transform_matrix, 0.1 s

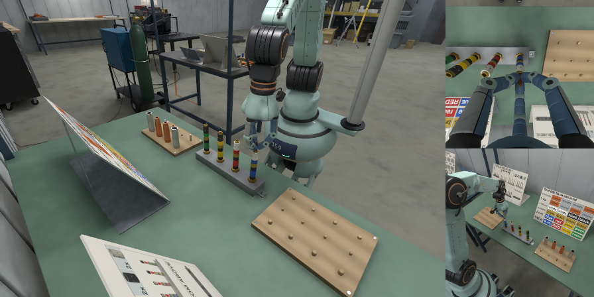R 402 106 165, 0 0 -100, 49 87 0, 3, tips 0 -9 146, 9 5 146, -8 5 147. Base. Camera 833 404 496, -59 -58 -56, -71 70 2
matrix: -0.872 0.489 0.003 0.402 0.489 0.872 0.002 0.106 -0.002 0.003 -1.000 0.165; gripper: 0.003; thumb: 0.000 -0.009 0.146; index: 0.009 0.005 0.146; middle: -0.008 0.005 0.147
base: 0.000 0.000 0.000

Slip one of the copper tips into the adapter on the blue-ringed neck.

matrix: -0.872 0.489 0.004 0.402 0.489 0.872 0.002 0.106 -0.002 0.003 -1.000 0.162; gripper: 0.000; thumb: 0.000 -0.001 0.142; index: -0.003 0.000 0.139; middle: 0.003 -0.001 0.140
